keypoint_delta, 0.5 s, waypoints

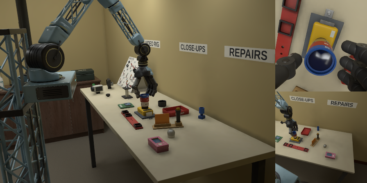R 18 423 1699, -1 100 0, 83 1 55, 67, tips 0 -46 176, 30 43 178, 0 44 178, -30 44 178. Base. Camera 564, -1 23 97, 100 6 0

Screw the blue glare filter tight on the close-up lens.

R499500500577501465427500534t500501500i500500500m500500500r500500500 B500500500
